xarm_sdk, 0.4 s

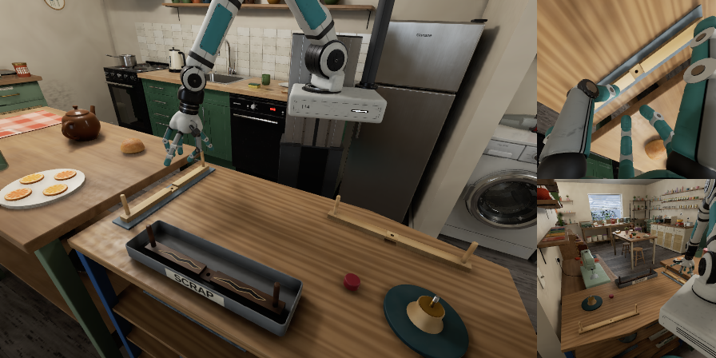R 321 -450 129, 13 -21 -97, -29 -94 17, 44, tips 0 -30 147, 112 -37 129, 18 24 147, -18 24 147, -113 -36 129. Camera 1040 -64 510, -85 -10 -52, -15 99 4
arm.set_servo_cartesian([321.3, -449.9, 128.8, 170.1, -10.4, -15.0])
arm.set_gripper_position(237)
arm.move_thumb(0.0, -30.1, 146.8)
arm.move_index(112.4, -36.6, 129.3)
arm.move_middle(17.5, 24.2, 146.8)
arm.move_ring(-18.0, 24.1, 147.0)
arm.move_little(-112.7, -36.5, 129.2)

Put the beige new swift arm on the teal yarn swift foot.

arm.set_servo_cartesian([315.5, -453.4, 126.4, 170.0, -10.4, -16.2])
arm.set_gripper_position(236)
arm.move_thumb(0.0, -30.8, 146.8)
arm.move_index(112.2, -36.9, 129.3)
arm.move_middle(17.5, 24.0, 146.8)
arm.move_ring(-18.0, 24.0, 147.0)
arm.move_little(-113.0, -36.5, 128.9)
